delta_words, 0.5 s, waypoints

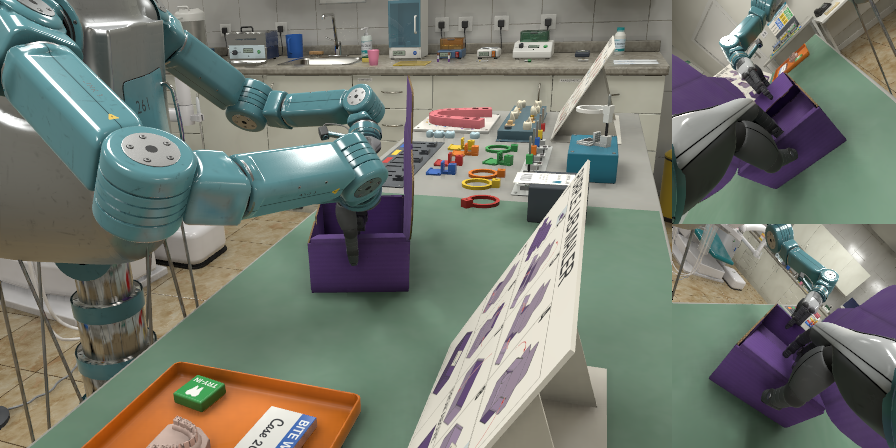R 12 382 960, 2 97 24, 10 -24 97, 40, tips 15 10 124, 15 87 125, 6 43 74. L 26 398 1170, -1 98 -21, 3 21 98, 0, tips 16 -35 123, 17 -53 125, 7 -45 63. Base. Camera 1300, -2 34 94, 100 5 0

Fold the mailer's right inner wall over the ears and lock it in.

R down 30 tipnear 22 tipleft 2 close 16t500512500i500488500m500500497 L left 1 down 6 away 1 tipaway 0t503474488i506529484m500500501 B500500500
